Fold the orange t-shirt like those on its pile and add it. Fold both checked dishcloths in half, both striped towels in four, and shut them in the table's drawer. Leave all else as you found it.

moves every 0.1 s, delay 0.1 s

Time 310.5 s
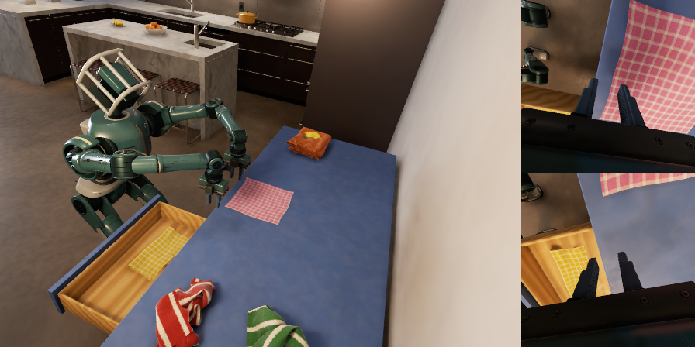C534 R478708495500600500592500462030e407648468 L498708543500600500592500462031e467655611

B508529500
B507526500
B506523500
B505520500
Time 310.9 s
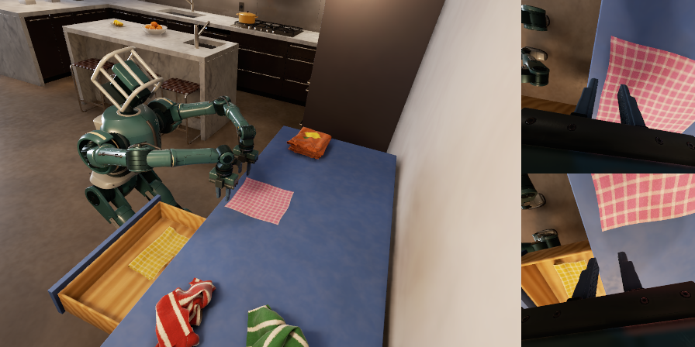C534 R486708505500600500592500462030e415648479 L506708553500600500592500461031e475655622

B504516500
B504512500
B503508500
L500500500
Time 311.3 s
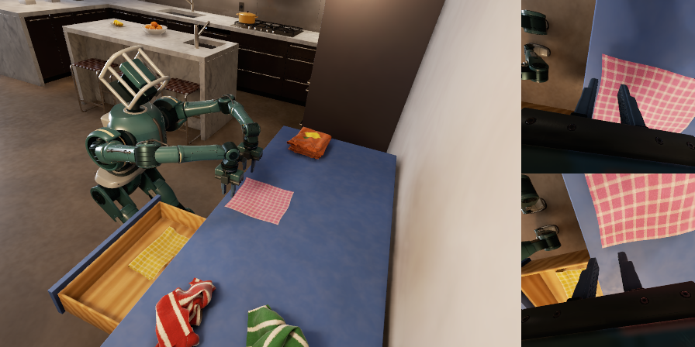C534 R491708511500600500592500462030e420648485 L511708559500600500592500461031e480655628

hold
hold
hold
hold
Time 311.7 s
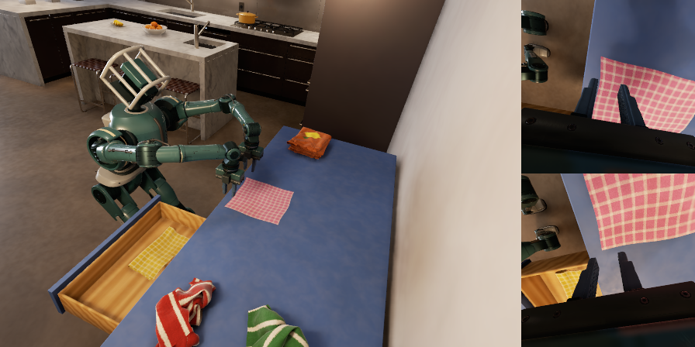C534 R491708512500600500592500462030e420648485 L512708560500600500592500461031e481655628

R501504501 L501504501
R503510501500500500504 L503510502500500500503
R505515501 L504515503
R505518501 L504517503
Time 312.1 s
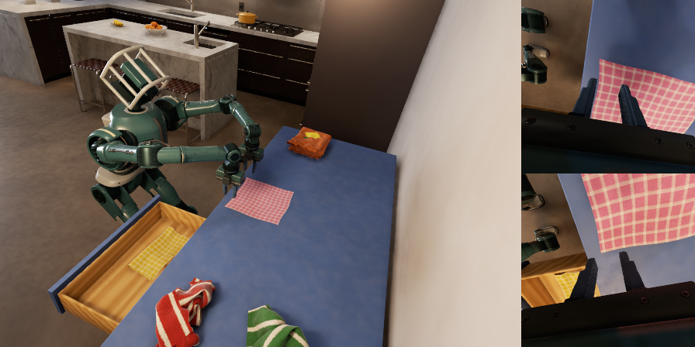C534 R492710512500600500592500462034e421649486 L513711560500600500592500461034e481656629

R504519501 L503518502
R502519501 L502519501
R501519501 L501520501
R500519500500500500503 L500519501500499500503
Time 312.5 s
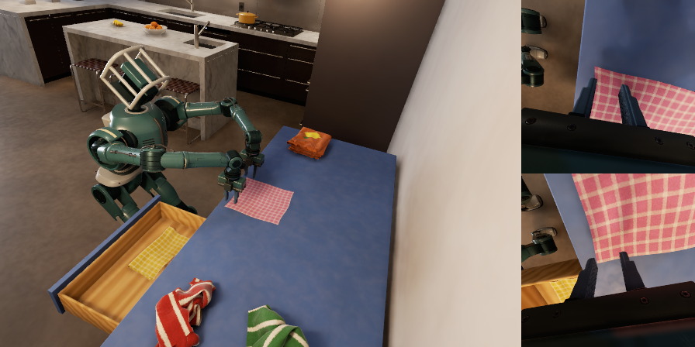C534 R494719513500600500592500462034e423653486 L514719561500600500592500461034e482659629

R500516500 L500515500
R500512500 L500511500
L500506500
R500503500500500500497 L500503500500501500497
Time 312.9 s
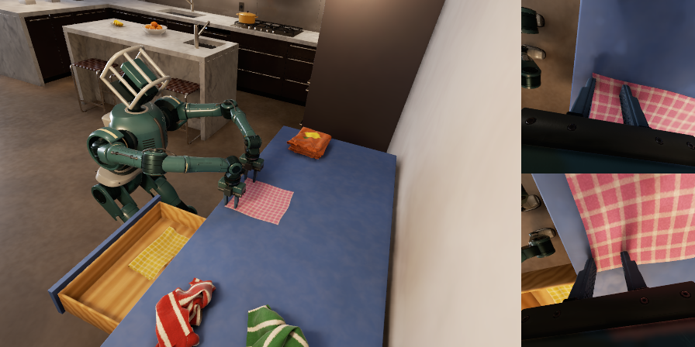C534 R494724513500600500592500462037e424657486 L514724561500600500593500462037e482662629

R500503500
hold
R499502500500500501500
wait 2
R500503500500500501497 L499503500500500501497
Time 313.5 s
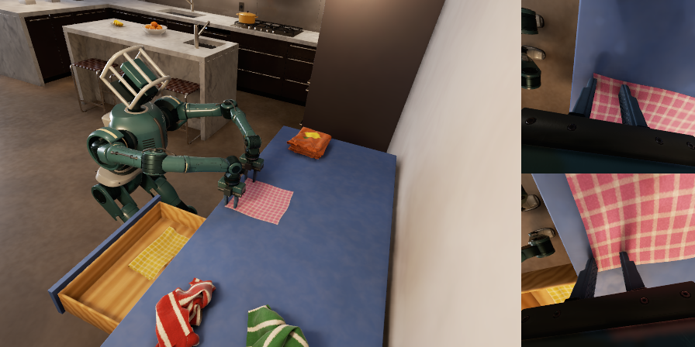C534 R494724513500600500592500462034e424657486 L514724561500600500592499462034e482662629

hold
L500503500
hold
L500503500501500500500
R499502500500500500495 L500503500501500500495
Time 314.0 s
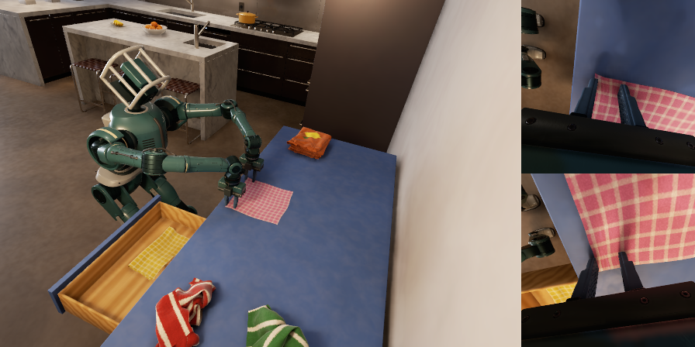C534 R494724513500600500592500462031e424657486 L514724561500600499592500462031e482663629

hold
R500503500
hold
hold
R500502500500500501495 L500503500500500501495
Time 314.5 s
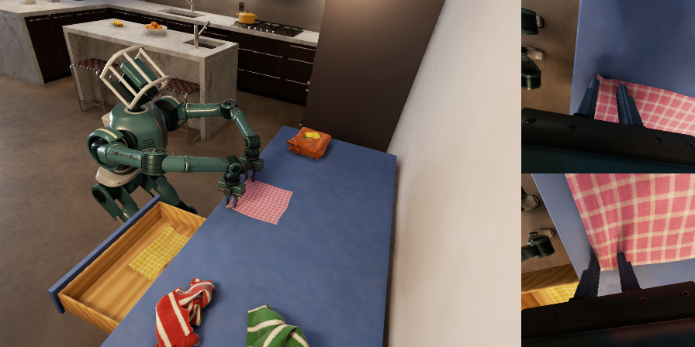C534 R494724513501600500592499462026e424657486 L514724561500600500592500462027e482662629

hold
hold
R500503500501500500495 L500503500500500500495
hold
